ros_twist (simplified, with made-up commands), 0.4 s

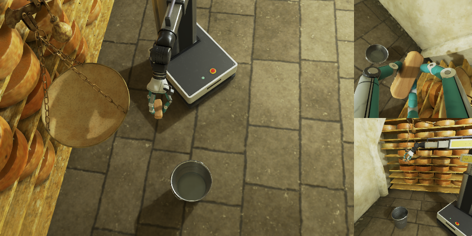R 582 -639 1106, 43 -52 -74, -55 -80 24, 37, tips 0 -34 147, 21 14 145, -19 11 145. Camera 1155 -863 2384, -35 20 -92, 60 80 -5

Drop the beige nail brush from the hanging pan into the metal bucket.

twist: {linear: {x: 0.223, y: 0.022, z: -0.036}, angular: {x: 0.17, y: 0.15, z: 0.22}}
gripper: {position: 0.022}
thumb: {thumb_x: 0.000, thumb_y: 0.000, thumb_z: 0.000}
index: {index_x: 0.000, index_y: 0.000, index_z: 0.000}
middle: {middle_x: 0.000, middle_y: 0.000, middle_z: 0.000}
